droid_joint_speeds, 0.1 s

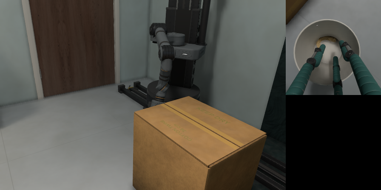R joints 35 -69 103 97 33 -48 155, 500 34 124, 41 -1 -91, 72 -61 33, 48. Torso joints 345. Base. Camera 1703 496 933, -84 -38 -40, -43 90 3

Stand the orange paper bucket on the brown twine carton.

[0.55, -0.36, -0.51, 0.88, -0.17, -0.53, 0.46, 0.62, -0.001, 0.000, 0.000, 0.00]
